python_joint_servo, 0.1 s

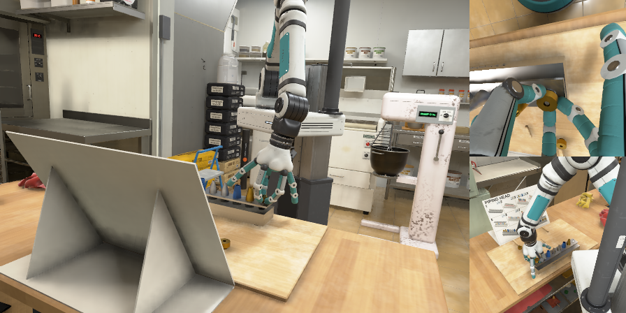R joints -60 36 117 -23 33 20, 328 358 83, 15 -17 -97, 50 86 -7, 21, tips 0 -18 146, 96 -31 142, 12 13 146, -9 17 146, -95 -31 143. Torso joints 821. Base. Camera 830 1071 361, -48 -85 -19, -87 48 6
arm.servo_j([-1.047, 0.628, 2.039, -0.404, 0.580, 0.343])
arm.gripper.move(0.021)
arm.move_thumb(0.000, -0.018, 0.146)
arm.move_index(0.096, -0.031, 0.142)
arm.move_middle(0.012, 0.013, 0.146)
arm.move_ring(-0.009, 0.017, 0.146)
arm.move_little(-0.095, -0.031, 0.143)
torso.move(0.821)
base.move(0.000, 0.000, 0.000)

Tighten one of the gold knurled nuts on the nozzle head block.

arm.servo_j([-1.039, 0.642, 2.010, -0.356, 0.620, 0.445])
arm.gripper.move(0.006)
arm.move_thumb(0.000, 0.006, 0.130)
arm.move_index(0.092, -0.030, 0.144)
arm.move_middle(-0.002, -0.002, 0.134)
arm.move_ring(-0.001, -0.003, 0.133)
arm.move_little(-0.093, -0.030, 0.144)
